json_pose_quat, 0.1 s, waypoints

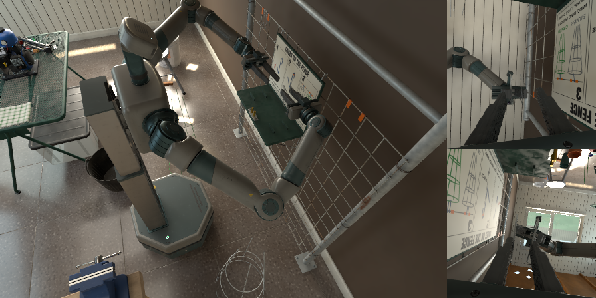R 628 -171 1226, 12 98 -17, -99 13 0, 32. L 623 -55 1210, 13 -98 -15, 97 16 -19, 55. Base. Camera 17 -855 1959, 25 55 -80, 92 -40 1
{"right": {"position": [0.628, -0.171, 1.226], "rotation": [0.483, -0.505, 0.574, 0.427], "gripper": 0.032}, "left": {"position": [0.623, -0.055, 1.210], "rotation": [0.445, 0.441, 0.619, -0.474], "gripper": 0.055}, "base": [0.000, 0.000, 0.000]}

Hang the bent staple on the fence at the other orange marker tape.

{"right": {"position": [0.630, -0.216, 1.216], "rotation": [0.481, -0.644, 0.548, 0.231], "gripper": 0.022}, "left": {"position": [0.625, -0.054, 1.210], "rotation": [0.444, 0.442, 0.620, -0.472]}}
